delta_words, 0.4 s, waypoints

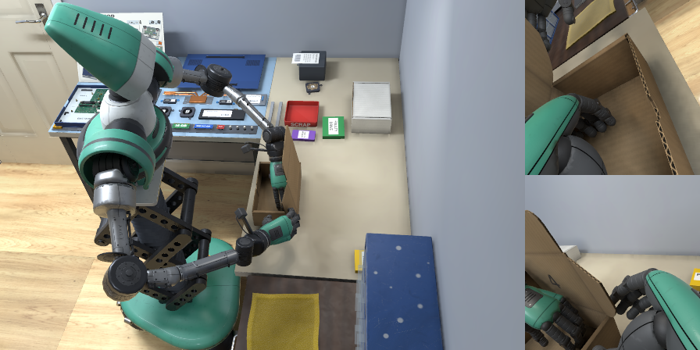R -54 1246 997, -1 55 83, 98 -16 12, 49, tips 15 16 124, 21 82 125, 4 78 125, -13 78 122, -27 80 109. L -60 1354 1162, 1 100 -1, -12 1 99, 71, tips 15 -3 124, 21 -90 125, 4 -89 125, -13 -90 122, -27 -88 109. Base. Camera 2170, -6 73 68, 100 9 0

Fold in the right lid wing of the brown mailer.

R left 34 down 13 away 31 tipright 1 close 2t500500500i500494500m500500500r500500500l500500500 L left 1 down 7 away 2 tipleft 1 close 4t499497500i500500500m500500500r500500500 B500500500
